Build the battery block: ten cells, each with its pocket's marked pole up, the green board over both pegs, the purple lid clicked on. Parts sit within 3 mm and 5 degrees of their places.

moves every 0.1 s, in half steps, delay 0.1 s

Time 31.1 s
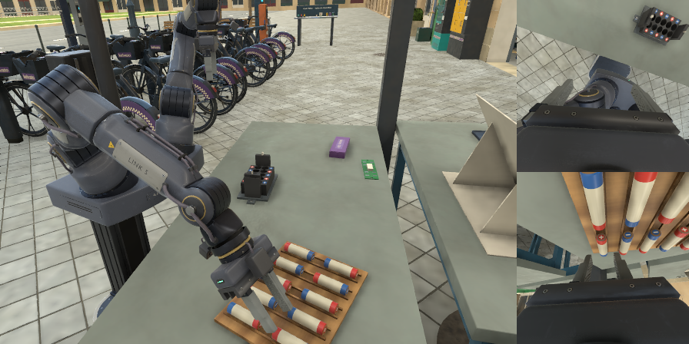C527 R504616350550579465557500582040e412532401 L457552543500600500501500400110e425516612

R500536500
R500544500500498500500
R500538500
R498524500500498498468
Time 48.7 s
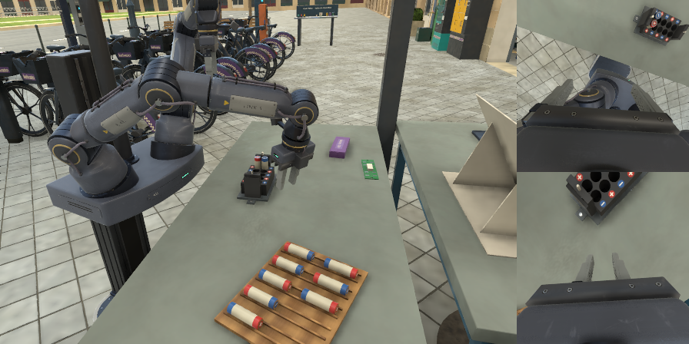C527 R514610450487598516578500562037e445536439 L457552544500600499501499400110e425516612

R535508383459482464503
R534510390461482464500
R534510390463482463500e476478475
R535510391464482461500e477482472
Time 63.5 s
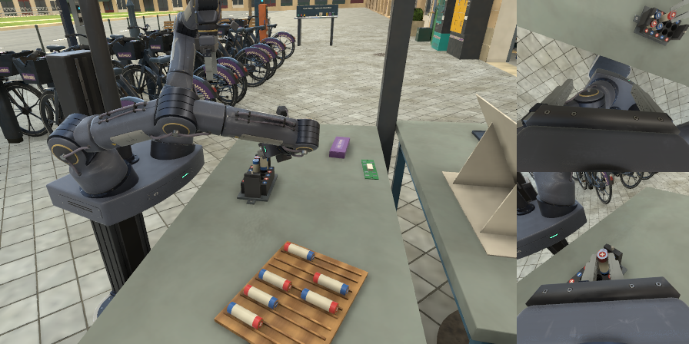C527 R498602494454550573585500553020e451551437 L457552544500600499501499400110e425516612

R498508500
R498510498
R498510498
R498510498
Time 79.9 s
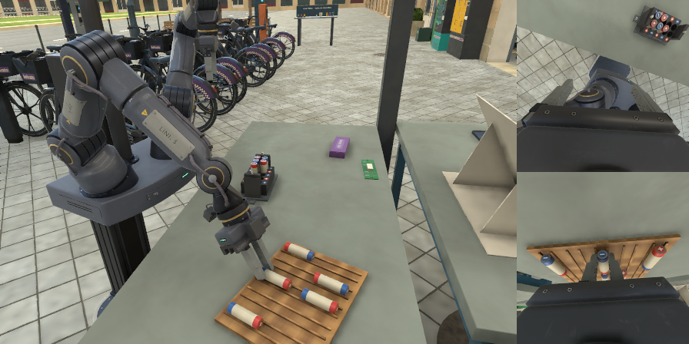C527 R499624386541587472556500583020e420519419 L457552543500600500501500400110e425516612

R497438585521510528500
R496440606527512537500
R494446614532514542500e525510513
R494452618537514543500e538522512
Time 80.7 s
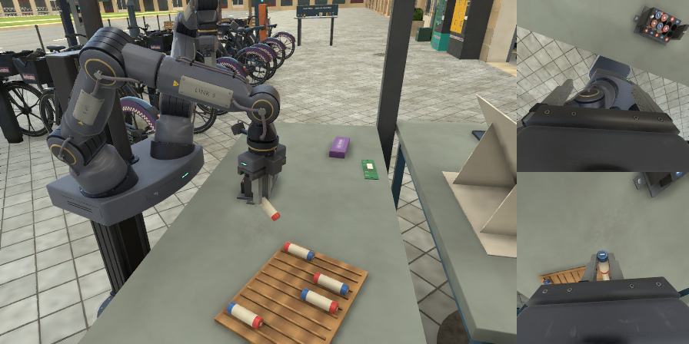C527 R497602427492599508569500572020e427520426 L457552543500600500501500400110e425516612

R496462626542516540500
R496466626543516537500
R498470626545514535500
R500478625547514534500
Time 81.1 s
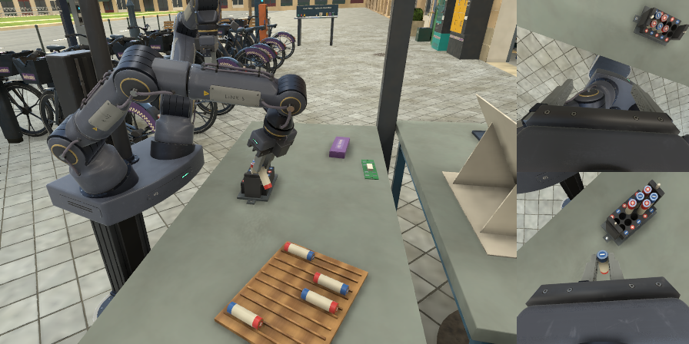C527 R496594454468586539577500564020e438530431 L457552544500600499501499400110e425516612

R500488625546514532500
R500512615541514527500
R503536600536512523500
R502554561522508514500
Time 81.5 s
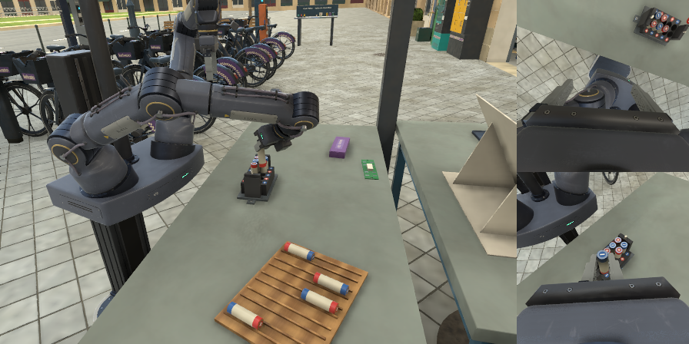C527 R497592480455560566583500556020e446542434 L457552544500600499501499400110e425516612

R500558527509504504500
R497536505502502500500
R496514499
hold
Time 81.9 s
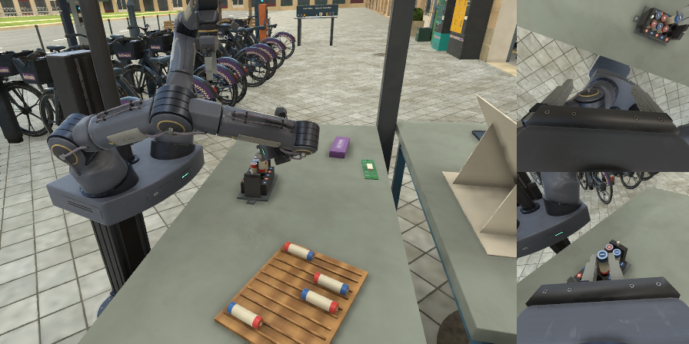C527 R497602488454550573585500553020e450550435 L457552544500600499501499400110e425516612

hold
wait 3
R497498497
hold
hold
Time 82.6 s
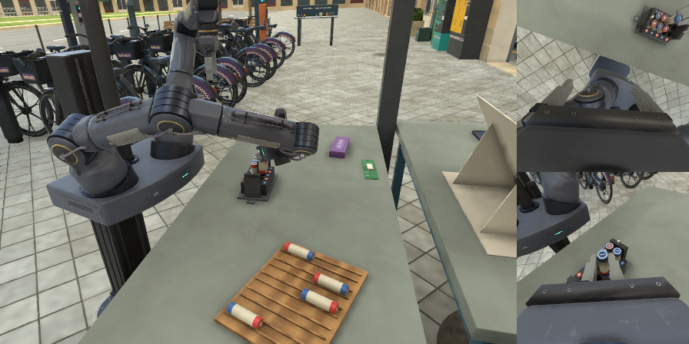C527 R497602488454550573585500553020e450550435 L457552544500600499501499400110e425516612

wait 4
R496502501
R496506501
R496508501
R496510501
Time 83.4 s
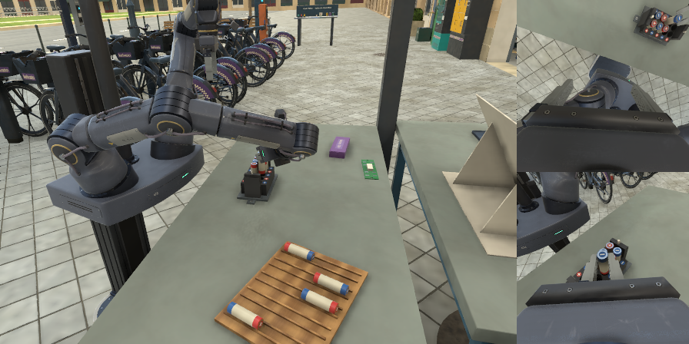C527 R497603488454550573585500553020e450550435 L457552544500600499501499400110e425516612

R498510500
R498510498
R498510498
R498510498
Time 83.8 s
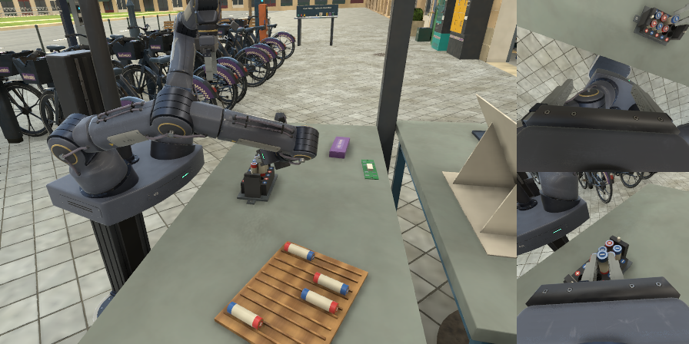C527 R497605488454550573585500553020e450551435 L457552544500600499501499400110e425516612

R498510498
R498508498
R496508501
R496510501
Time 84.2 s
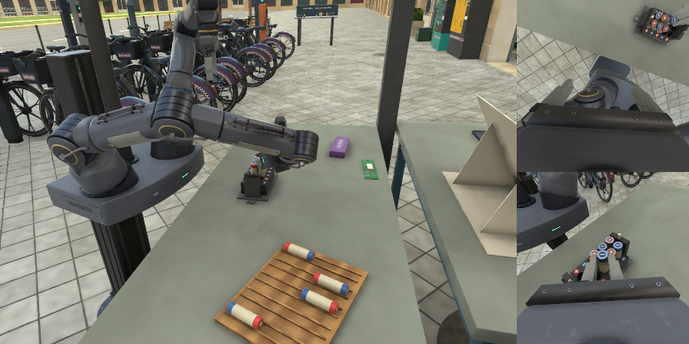C527 R497608488454550573585500553020e450552434 L457552544500600499501499400110e425516612

R498510500
R498510498
R498510498
R498510498
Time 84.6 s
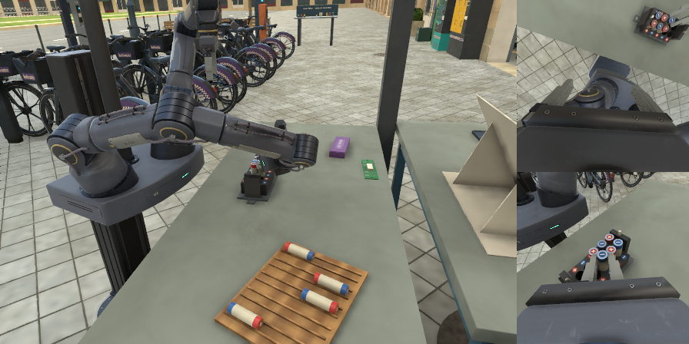C527 R497610488454550573585500553020e451554435 L457552544500600499501499400110e425516612

R498506500500500500510
R498502500500500500505
hold
hold
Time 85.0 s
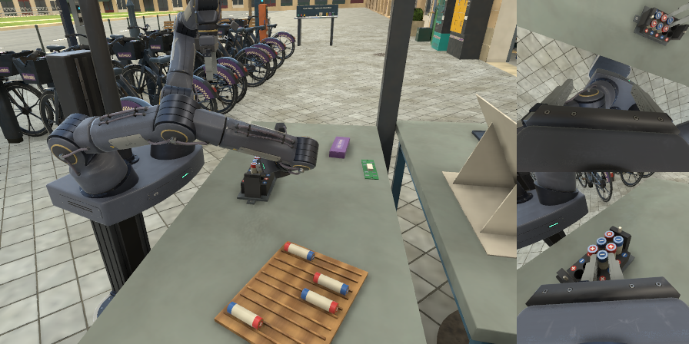C527 R497612488454550573585500553020e451555435 L457552544500600499501499400110e425516612

R496498499
hold
hold
hold
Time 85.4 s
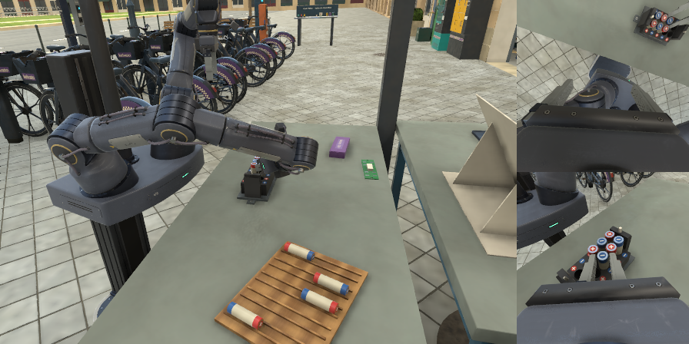C527 R497612488454550573585500553025e451555435 L457552544500600499501499400110e425516612

R500472490498500498500
R502450473495498495500
R506452435483494488500
R511468395466490479504
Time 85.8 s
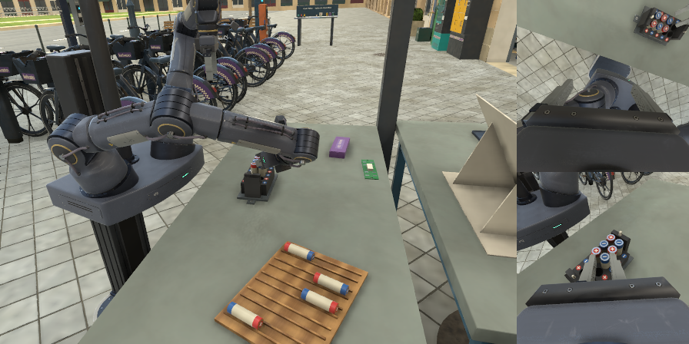C527 R497606484455554571584500554025e450552434 L457552544500600499501499400110e425516612

R514486376458488471500
R518498373454486468507
R519506368453486466500
R519510368453486464504e471458482
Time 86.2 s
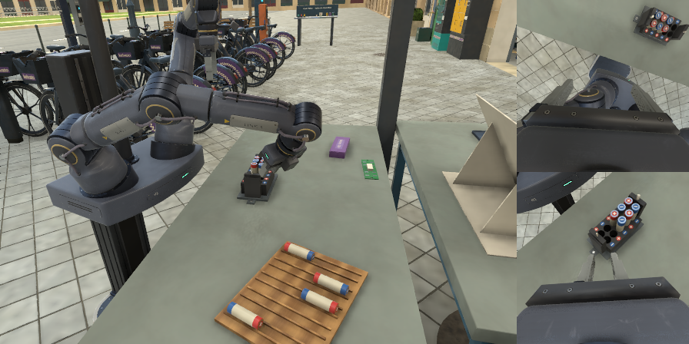C527 R502604458464581547579500561032e446542433 L457552544500600499501499400110e425516612

R518514366455486463500e466458479
R521514370456486461503
R523514369456486459500
R524514371458484458503
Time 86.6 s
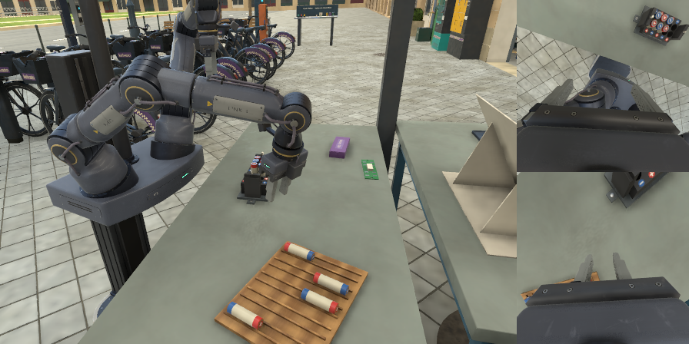C527 R507606430487598515572499569037e439533429 L457552544500600499501499400110e425516612

R524516371458486458500
R524518373460486458500
R525518375461486456500
R525520375463486455500
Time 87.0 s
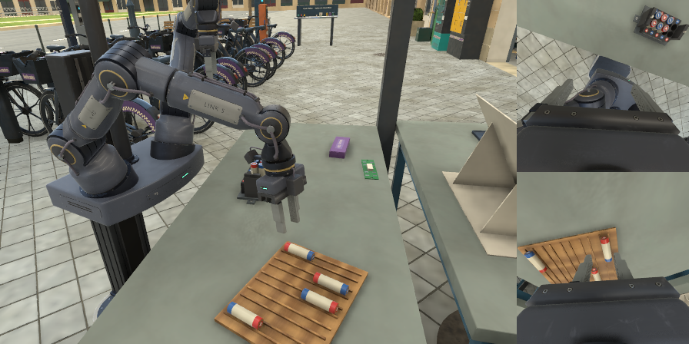C527 R513610403517597485564500577040e431526425 L457552544500600499501499400110e425516612

R525524377465486455500
R524530382470488458500
R517536404481492470500
R509536434490496484500
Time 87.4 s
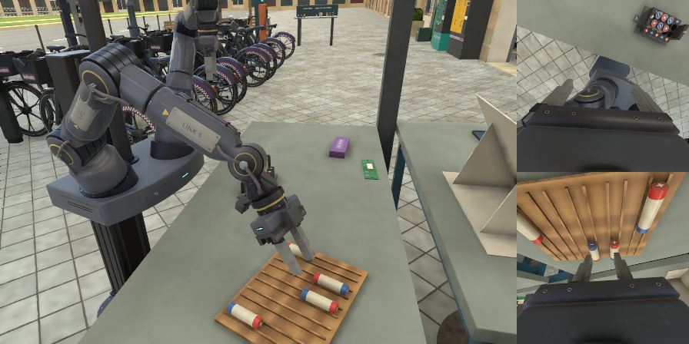C527 R518616377547582467557500582040e427526419 L457552543500600499501499400110e425516612

R505524468
R500508490497500497500
hold
R498498502500500500500
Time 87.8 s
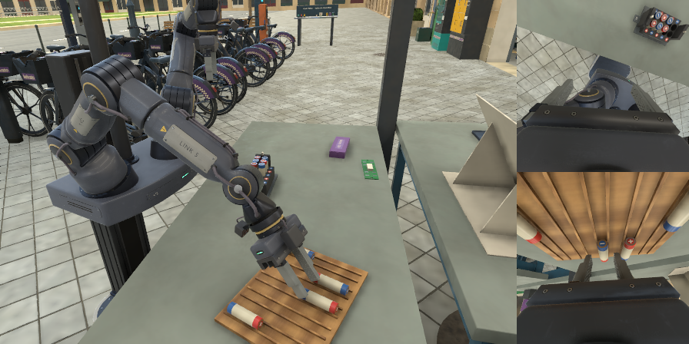C527 R519620371551579465556500583040e428531415 L457552543500600499501499400110e425516612

hold
hold
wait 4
R498498502
hold
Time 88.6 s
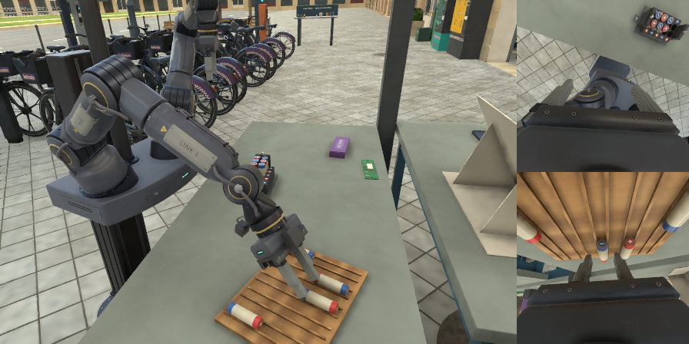C527 R519620371551579465556500583040e428531415 L457552543500600499501499400110e425516612

hold
hold
R498520500500500500492
R498536500500500500460
R498530500
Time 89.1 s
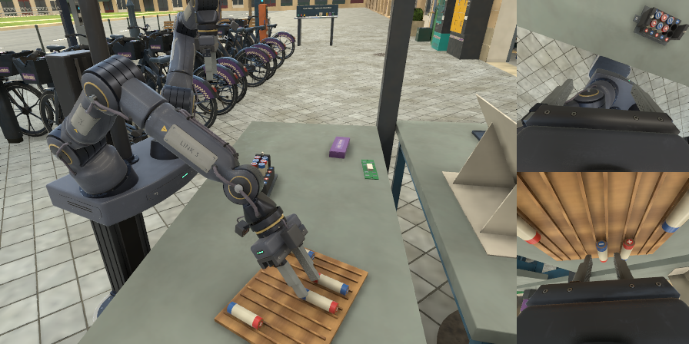C527 R519621372551579465556500583040e429531416 L457552544500600499501499400110e425516612

hold
hold
hold
hold
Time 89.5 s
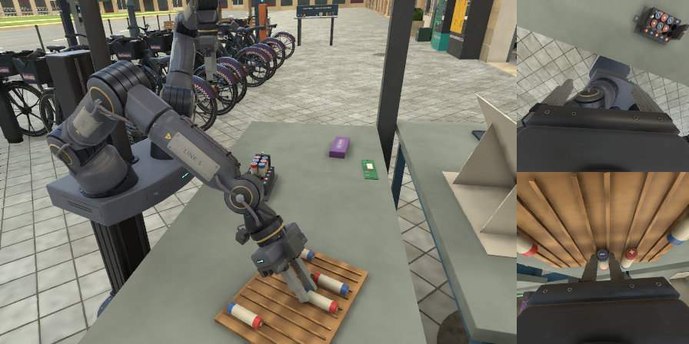C527 R519625372551579465556500583020e430533416 L457552543500600499501499400110e425516612

R498494502
R496468509500502500500
R492442520503506503500
R481428550512514516500e480458519
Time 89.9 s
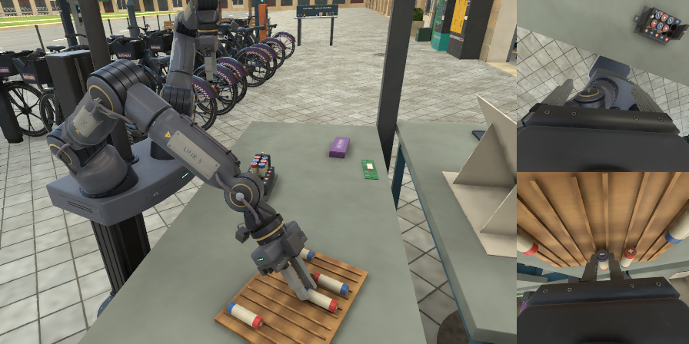C527 R519623372550579465557500582020e430531417 L457552543500600500501500400110e425516612

R471430580522524526500
R465438596528530533500
R464450603532532534500
R465456607536534533500
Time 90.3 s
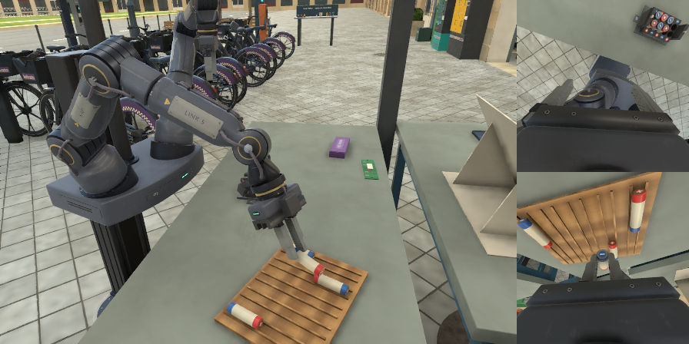C527 R514609386532590470568500573020e427523422 L457552544500600500501500400110e425516612

R465460607538534530500
R464462613542534529500
R465464615543534527500
R465468615544534523500
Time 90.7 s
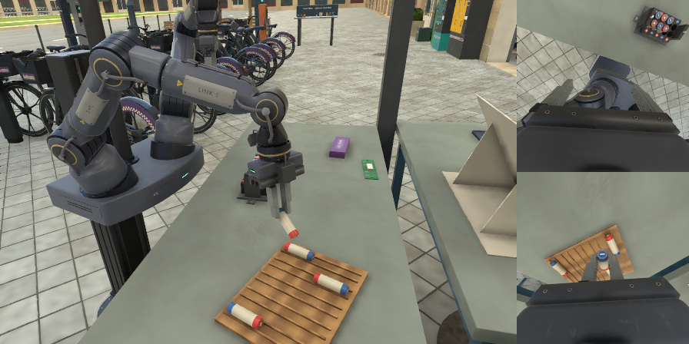C527 R507600409506599492584500554020e429521428 L457552544500600500501500400110e425516612

R467468614546534520500
R469470614545534516500
R471470615546532514500
R471472615548532512500
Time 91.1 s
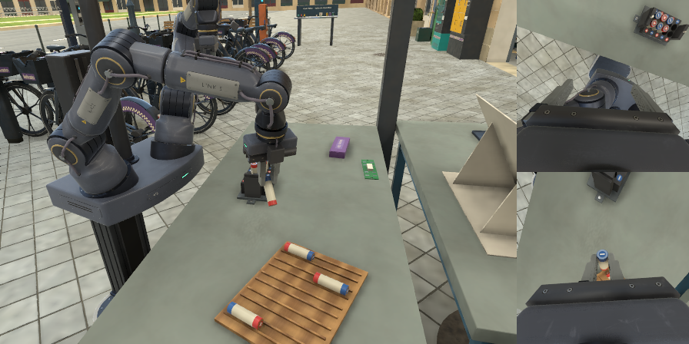C527 R500594433493597524595500531020e428520429 L457552544500600499501499400110e425516612

R472474617549534509500
R475478615548534505500
R476482618550534503500
R476490618547532499500
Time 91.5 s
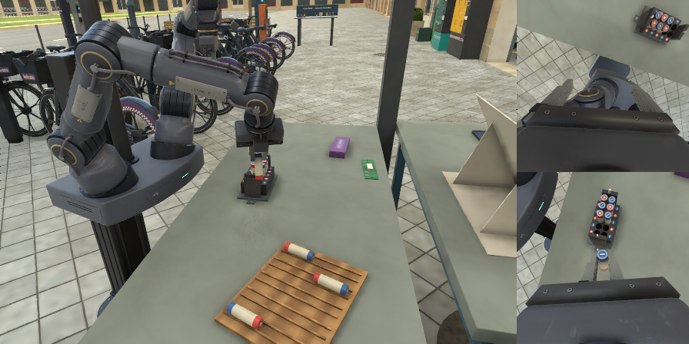C527 R495589458496583556600500508020e422516426 L457552544500600499501499400110e425516612

R475504615543530498500
R480530585528520498500
R487554550514510499500
R493568524
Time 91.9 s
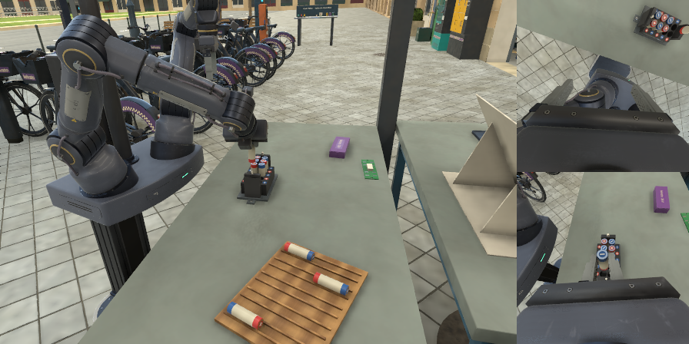C527 R490590480509563577599499488020e417514423 L457552544500600499501499400110e425516612

R497562507
R498538500
hold
hold
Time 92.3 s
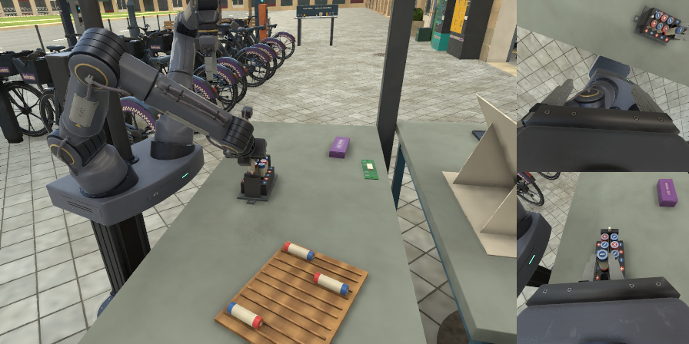C527 R489602483511561578599500487020e422520421 L457552543500600499501499400110e425516612

hold
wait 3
R498500498
R499506496e502508491
R499510496
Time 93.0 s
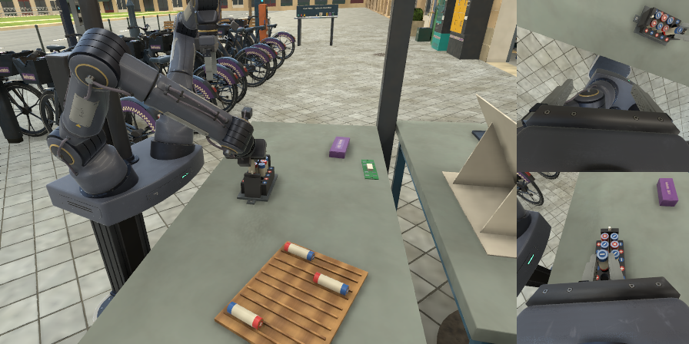C527 R489602483511562578599500487020e422520421 L457552544500600499501499400110e425516612

R498510498
R498508500
R498508500
R498510498
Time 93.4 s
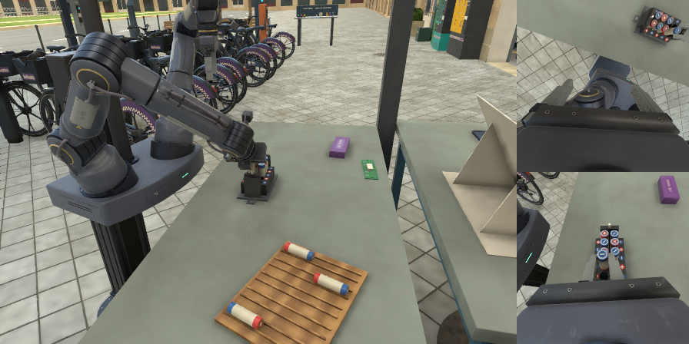C527 R489605483511562578599500487020e423521420 L457552544500600499501499400110e425516612

R498510498
R498510498
R498510500
R498510500
